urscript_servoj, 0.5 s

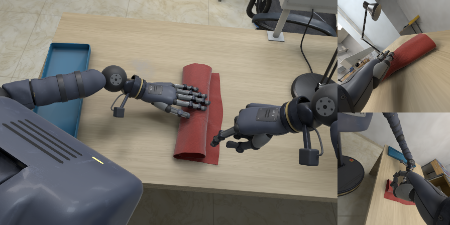R joints 87 50 -72 105 118 -79 -44, 453 -135 194, 0 0 -100, -17 99 0, 0, tips 33 78 94, 29 110 121, 5 40 64, -10 38 58, -22 37 55. L joints 45 43 -59 90 102 -32 -49, 578 89 -8, 21 -41 -89, -41 79 -46, 31, tips 56 -103 75, 27 -144 96, 5 -154 102, -18 -146 97, -40 -123 85. Torso joints 575. Camera 30 -152 821, 53 26 -81, 52 -85 7
servoj([1.5109, 0.8767, -1.2486, 1.8276, 2.0547, -1.3804, -0.7737]) # right
rq_move(255) # right
set_thumb([0.033, 0.078, 0.094]) # right
set_index([0.029, 0.110, 0.121]) # right
set_middle([0.005, 0.040, 0.064]) # right
set_ring([-0.010, 0.038, 0.058]) # right
set_little([-0.022, 0.037, 0.055]) # right
servoj([0.7931, 0.7557, -1.0322, 1.5757, 1.7779, -0.5636, -0.8508]) # left
rq_move(173) # left
set_thumb([0.056, -0.103, 0.075]) # left
set_index([0.027, -0.144, 0.096]) # left
set_middle([0.005, -0.154, 0.102]) # left
set_ring([-0.018, -0.146, 0.097]) # left
set_little([-0.040, -0.123, 0.085]) # left
set_torso([0.575])

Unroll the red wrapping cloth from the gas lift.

servoj([1.5095, 0.8772, -1.2494, 1.8268, 2.0536, -1.3800, -0.7759]) # right
set_thumb([0.033, 0.078, 0.095]) # right
set_index([0.029, 0.111, 0.121]) # right
servoj([0.8925, 0.7360, -1.0826, 1.5926, 1.7165, -0.5794, -0.7114]) # left
rq_move(177) # left
set_thumb([0.053, -0.104, 0.075]) # left
set_index([0.027, -0.143, 0.097]) # left
set_middle([0.004, -0.153, 0.102]) # left
set_ring([-0.018, -0.143, 0.099]) # left
set_little([-0.040, -0.122, 0.086]) # left
